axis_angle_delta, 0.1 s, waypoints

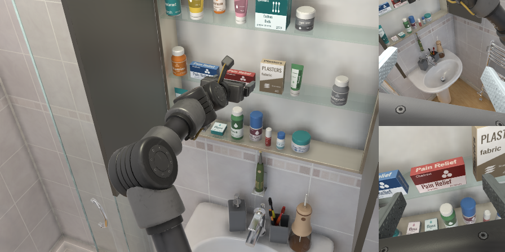R 677 -579 1563, 67 -66 -34, -70 -71 0, 100. L 374 103 1699, 11 -93 -34, -93 2 -36, 110. Camera -268 -136 2240, 75 -24 -62, -35 -93 -7

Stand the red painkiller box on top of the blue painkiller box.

right position: 3.6 -2.5 -2.3; rotation: 0.05 -0.43 -0.90 0.3
left position: -0.1 -0.1 0.0
